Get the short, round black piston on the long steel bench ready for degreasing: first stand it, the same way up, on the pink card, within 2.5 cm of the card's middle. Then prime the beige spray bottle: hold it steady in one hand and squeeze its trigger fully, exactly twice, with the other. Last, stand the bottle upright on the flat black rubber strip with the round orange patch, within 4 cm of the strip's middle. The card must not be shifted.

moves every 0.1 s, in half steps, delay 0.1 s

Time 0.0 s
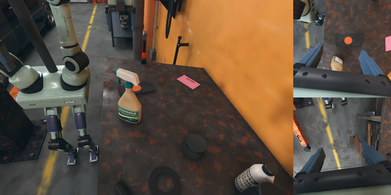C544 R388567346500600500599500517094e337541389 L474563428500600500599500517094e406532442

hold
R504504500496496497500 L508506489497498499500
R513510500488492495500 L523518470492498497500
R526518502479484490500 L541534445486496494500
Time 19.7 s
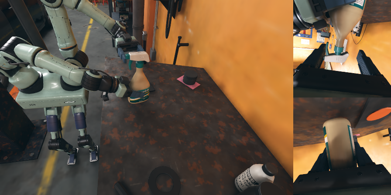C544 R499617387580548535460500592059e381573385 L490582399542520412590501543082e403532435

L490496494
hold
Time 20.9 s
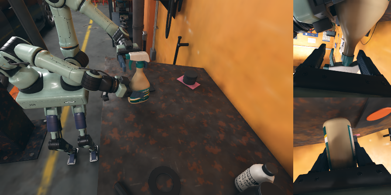C544 R499617387580548535460500592059e381573385 L493584383537518409593501537082e409532436

L510504475
hold
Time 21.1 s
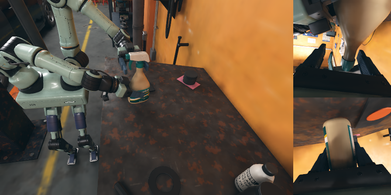C544 R499617387580548535460500592059e381573385 L495584380537518409593501537082e411532436

hold
hold
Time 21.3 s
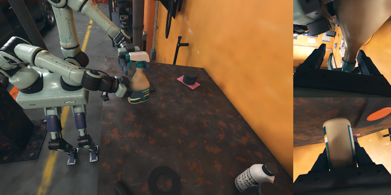C544 R499617387580548535460500592059e381573385 L495585379537518409593501537082e412532436

hold
L498500501500500500463
hold
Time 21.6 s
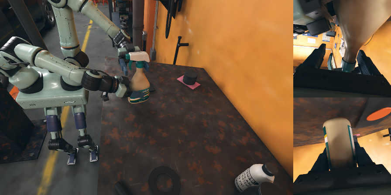C544 R499617387580548535460500592059e381573385 L495585379537518409593501537082e412532436

hold
hold
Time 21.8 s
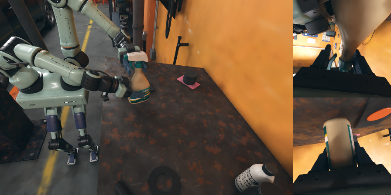C544 R499617387581547535460500592059e381573385 L495585379537518409593500538057e412532436

L497500499
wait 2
L497500499501502502523
hold
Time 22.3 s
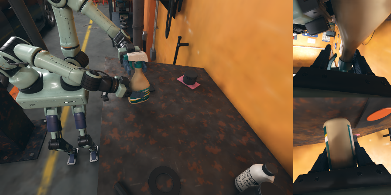C544 R499617387581547535460500592059e381573385 L495584379537518409593500538057e412532436

hold
hold
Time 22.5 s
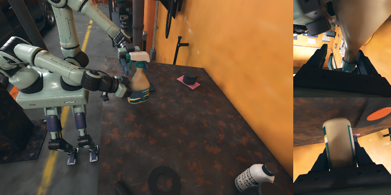C544 R499617387581548535460500592059e381573385 L495585379536518409593500537080e412532436

hold
hold
L498500501500500500465
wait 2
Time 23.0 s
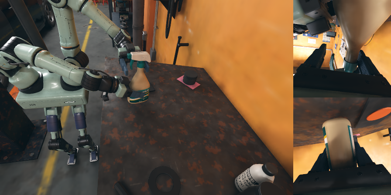C544 R499617387581548535460500592059e381573385 L495585379536518409593501537080e412532436

hold
hold
hold
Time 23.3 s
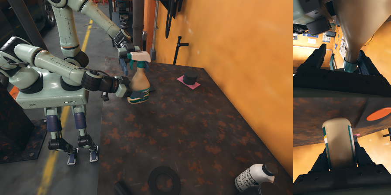C544 R499617387581548535460500592059e381573385 L495585379536518409593501537079e412532436

hold
L497500499498500501500
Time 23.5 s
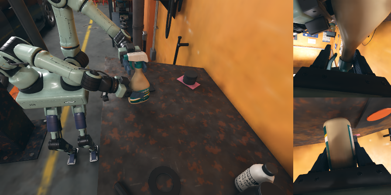C544 R499617387581547535460500592059e381573385 L495584379536518409593500537057e412532436

hold
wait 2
L497502499500500500525
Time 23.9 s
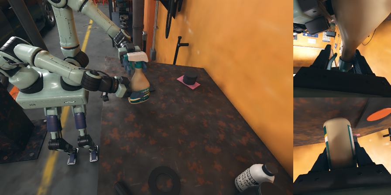C544 R499617387581547535460500592059e381573385 L495584379537518409593500537057e412532436

hold
hold
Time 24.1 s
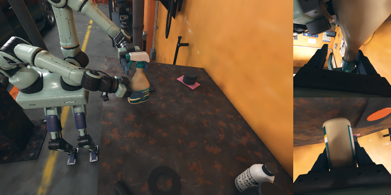C544 R499617387581548535460500592059e381573385 L495585379536518409593500537083e412532436

hold
L497498504
L491496518
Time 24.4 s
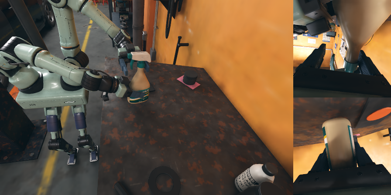C544 R499617387581548535460500592059e381573385 L495585379537518409593500537082e412532436

L483492540e479498495
L472486568e468498494
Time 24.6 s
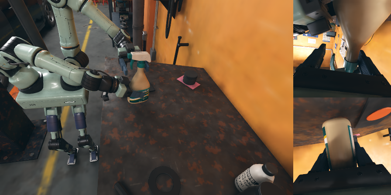C544 R499617387581548535460500592059e381573385 L495584380536518409593500537082e411532436

R497496504 L463480591
R496496522500502500500 L458478602
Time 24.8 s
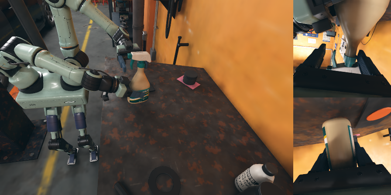C544 R499617387580548535460500592059e381573385 L493583385537518409593500537082e409532436

R492496549500504500500 L457478605
R486494586499508498500 L462482592
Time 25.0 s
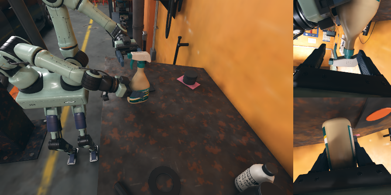C544 R499617388581548535461500592059e381573385 L489582394537518409593500537082e406532436

R481494611499512498500 L469486572
R477496626499514498500 L480492544
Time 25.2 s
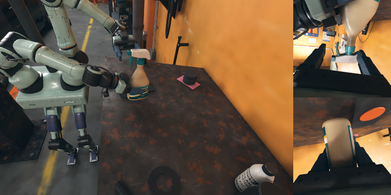C544 R498617395582548533463500593059e380570387 L486580401537518409593500537082e403532436

R478500624500514500500
R482512597500512500500
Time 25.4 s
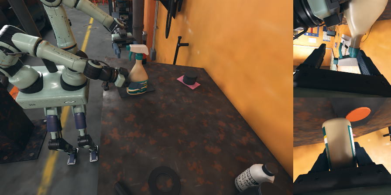C544 R496617405583547529467500594059e377565390 L485580405537518409593500537082e402532436

R486524570
R493528544
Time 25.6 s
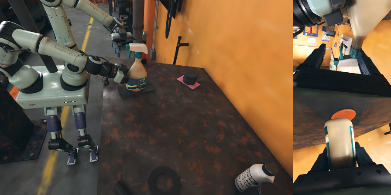C544 R495618412584547527472495596061e376562392 L484580406538518409592500539083e401532436

R494530523487496497490
R497522517489494497490
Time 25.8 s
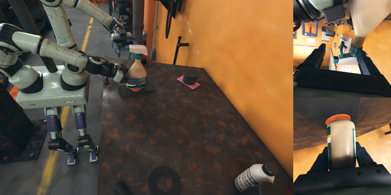C544 R495620413585547526473495596062e376563390 L485580406538519409592501539083e401532436

R497514515490494498490
hold
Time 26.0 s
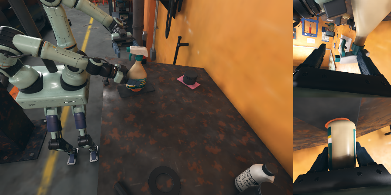C544 R495621414585546526473495596063e376565388 L485580406538519410592501539083e401532436

hold
hold
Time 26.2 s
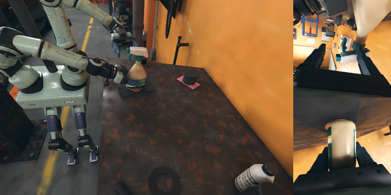C544 R494622414584547526473495596063e377565388 L484580406538519410592501539083e401532436

L500496491
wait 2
R498502510 L496494502497504499500
L490492512
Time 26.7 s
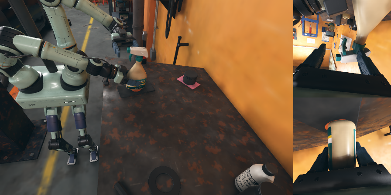C544 R494622414584547526473496596063e377565388 L485580406538519410592501539083e401532436

R498502510491498496500 L487490523
R497502508 L485490528e505500497
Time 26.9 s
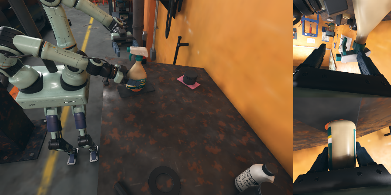C544 R494622415584547526472497596063e377565388 L484579407538519409592501539083e401532436

L486492534e507500496
L484492540
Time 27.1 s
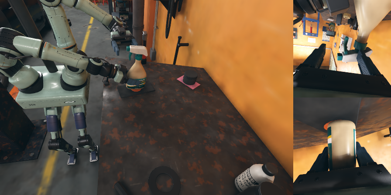C544 R494622415585547525472500596063e377566387 L483579409537518409592501538082e401532436

R498502501502500499500 L479490551
R499502503502502499500 L474488563
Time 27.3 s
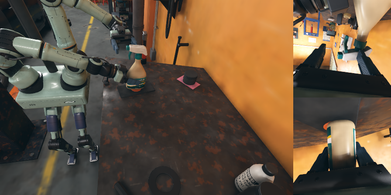C544 R494622416585546524472501596062e376566386 L482578412537518409593501538082e401532436

L473486570
R497502504502502499500 L475488565
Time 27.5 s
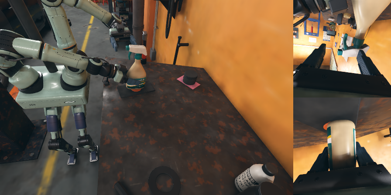C544 R494622416586546524473500596062e376567385 L480577416537518409593501537082e401532436

L482490548
R497502504502502499500
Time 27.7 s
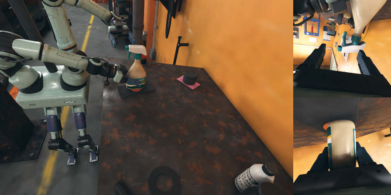C544 R494622416586545523473500596062e376568384 L478576422537518409593501538082e402532437

hold
R499500503502502499500e501500502
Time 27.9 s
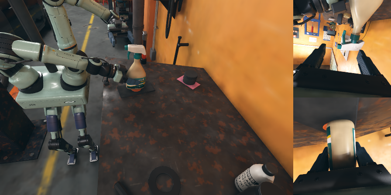C544 R494622416586545523474500597062e376569383 L476575425537518409593501537082e402532437

Re501500502
R497500504
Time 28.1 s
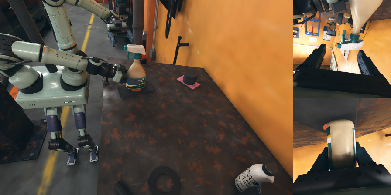C544 R494622416587545523475500597062e376569383 L476575425537518409593501537082e402532437

hold
hold
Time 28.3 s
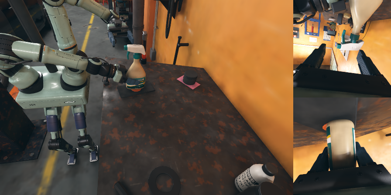C544 R494622416587544522475500597061e376569383 L476575425537518409593501537082e402532437

hold
R499500503500500500500
